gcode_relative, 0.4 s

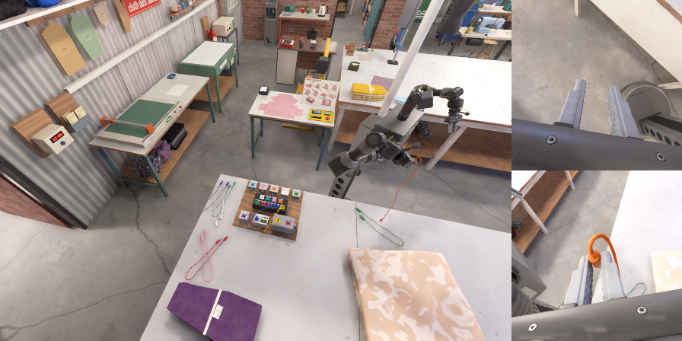R 257 -420 1560, 51 70 -50, 81 -59 0, 12. L 335 523 1268, 46 -27 -85, -50 -87 0, 27. Base. Camera 264 -1535 2391, -48 46 -75, 70 72 -1

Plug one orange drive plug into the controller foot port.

T1 G91 G1 X-1.0 Y0.0 Z-0.2 A0.0 B0.0 C0.0 S0.0
T2 G91 G1 X0.4 Y-0.8 Z-0.3
M100 (base) 0.0 0.0 -7.1
